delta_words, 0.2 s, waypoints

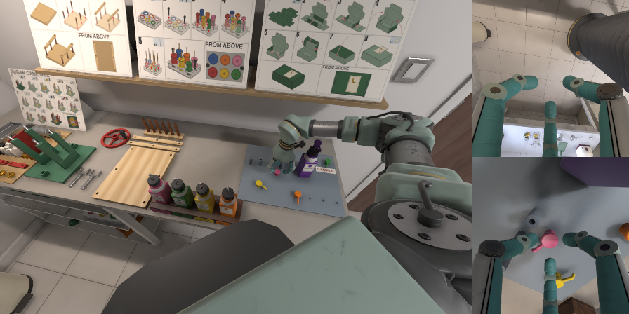R 193 636 465, 0 100 0, -8 0 -100, 39, tips 0 -28 147, 24 14 146, -24 14 146. L -488 108 -38, 0 100 0, 88 0 47, 40, tips 0 28 146, 24 -14 146, -24 -14 146. Head -25 50. Camera 692, 0 77 64, 100 0 0

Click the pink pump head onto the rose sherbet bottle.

R left 1 down 11 away 1 ccw 1 open 1t500500500i500500500m500500500 L right 0 tipaway 0 open 1t500500500i500500500m500500500
